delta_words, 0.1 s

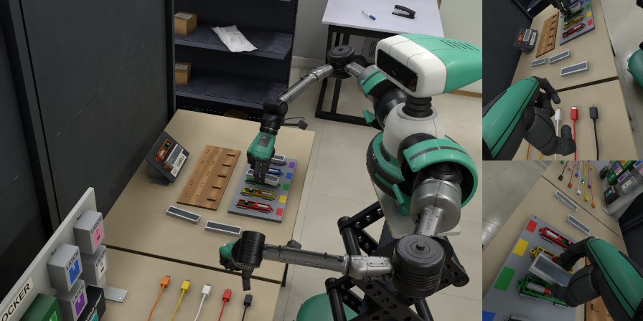R 128 1047 1414, -2 100 -3, -38 -3 -92, 26, tips 15 26 124, 24 68 125, 6 68 125, -10 42 56, -22 42 51. L 57 988 917, 0 100 0, 21 0 -98, 25, tips 16 -19 106, 16 -74 108, 7 -44 74, -10 -40 66, -21 -39 59. Base. Camera 1946, 3 57 82, 100 -6 0

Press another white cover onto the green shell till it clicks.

R right 1 down 3 away 18 ccw 9 close 15t501511497i499495499m500494498r500499501l500500500 L right 0 open 1t500501500i500500500m500500500r500500500l500500500 B500500500
